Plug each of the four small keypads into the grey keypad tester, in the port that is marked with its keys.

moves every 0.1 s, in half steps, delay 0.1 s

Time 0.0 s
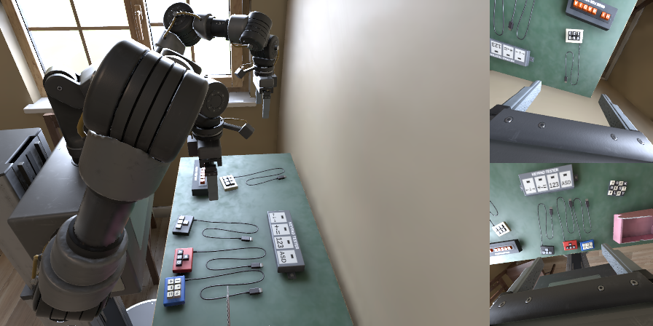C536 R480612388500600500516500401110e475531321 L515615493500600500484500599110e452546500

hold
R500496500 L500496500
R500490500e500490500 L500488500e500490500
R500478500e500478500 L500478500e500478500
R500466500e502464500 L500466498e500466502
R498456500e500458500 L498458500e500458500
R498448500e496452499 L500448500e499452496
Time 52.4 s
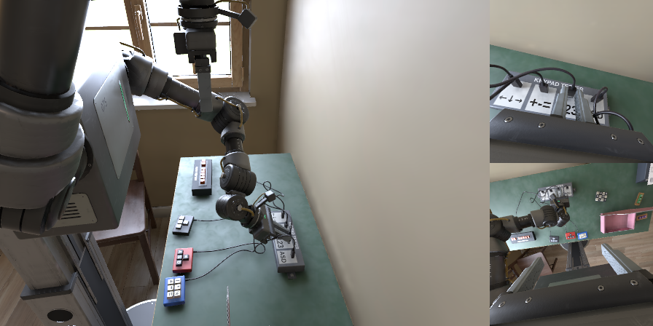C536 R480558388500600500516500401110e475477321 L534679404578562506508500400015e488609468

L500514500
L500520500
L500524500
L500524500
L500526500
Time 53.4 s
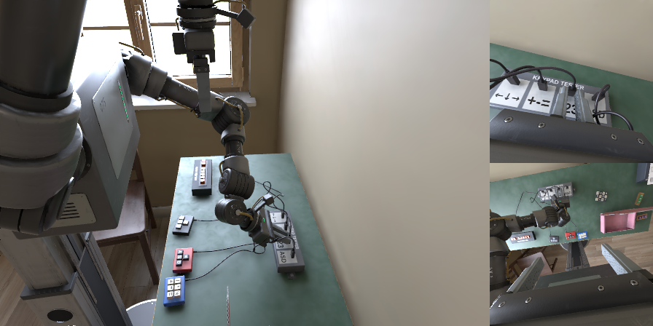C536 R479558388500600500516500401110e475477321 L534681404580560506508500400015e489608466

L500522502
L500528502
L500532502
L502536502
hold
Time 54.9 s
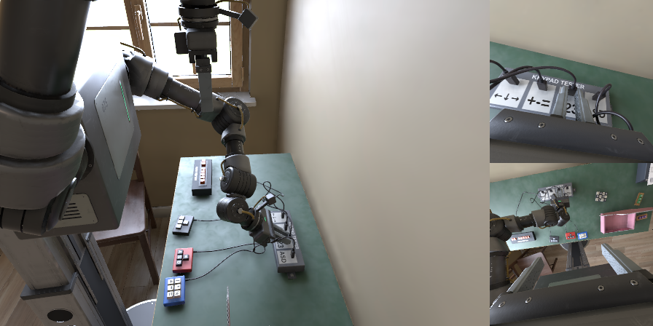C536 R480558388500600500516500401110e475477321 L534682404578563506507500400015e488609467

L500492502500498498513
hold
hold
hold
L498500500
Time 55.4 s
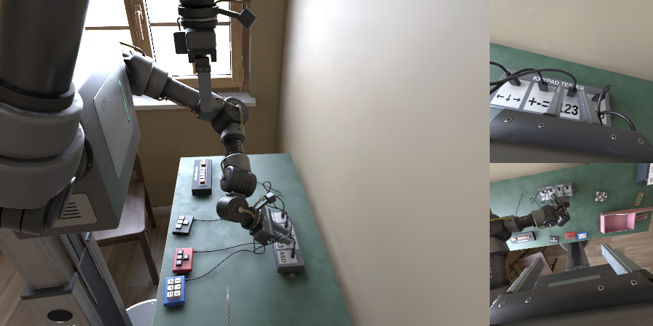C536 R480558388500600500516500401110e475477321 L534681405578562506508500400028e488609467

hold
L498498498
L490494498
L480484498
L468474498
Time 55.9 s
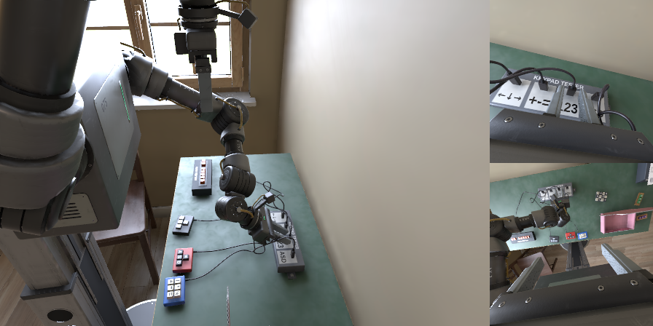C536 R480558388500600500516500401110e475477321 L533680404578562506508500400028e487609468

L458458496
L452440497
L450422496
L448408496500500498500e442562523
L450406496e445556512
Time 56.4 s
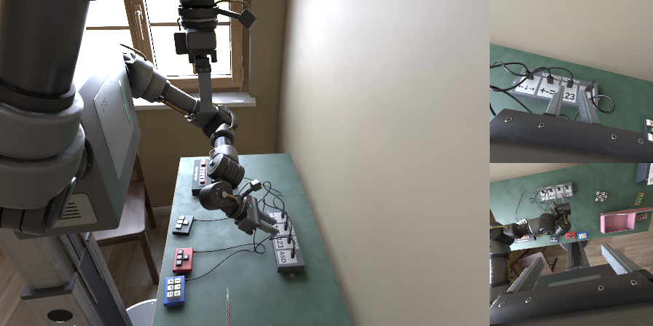C536 R480558388500600500516500401110e475477321 L522666403578562506508500400028e479619474

L454408497e454548497
L464424497
L474444497
L486466497
L494484499
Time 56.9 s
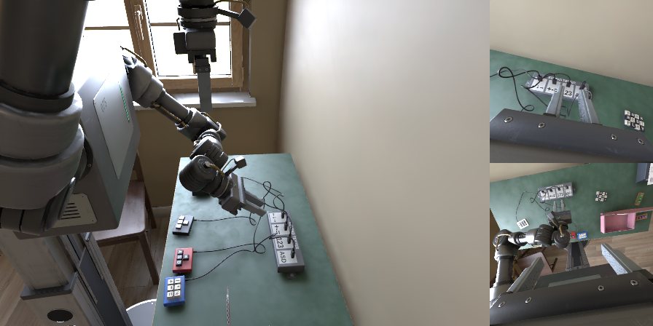C536 R480558388500600500516500401110e475477321 L513647403578562506508500400028e468630474

hold
hold
hold
hold
hold
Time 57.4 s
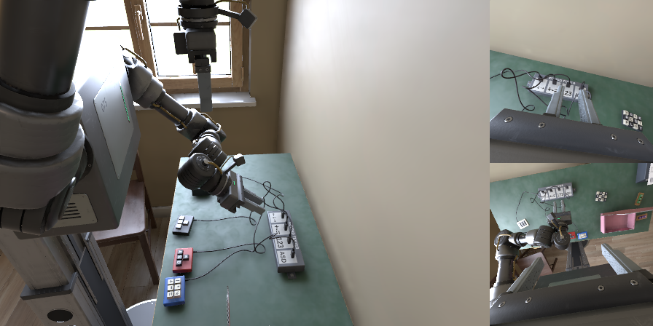C536 R480558388500600500516500401110e475477321 L512646403578562506508500400028e468630473

hold
hold
hold
hold
hold
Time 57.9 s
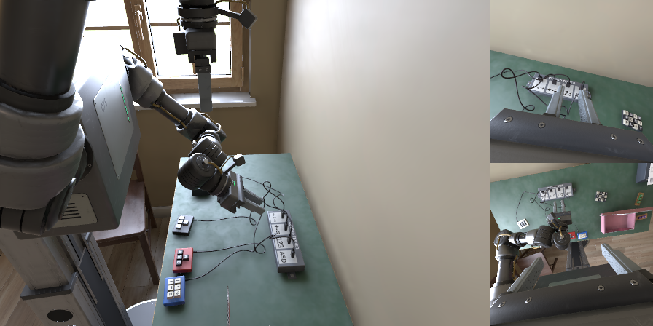C536 R480558388500600500516500401110e475477321 L512646403579562506508500400028e468630473

done
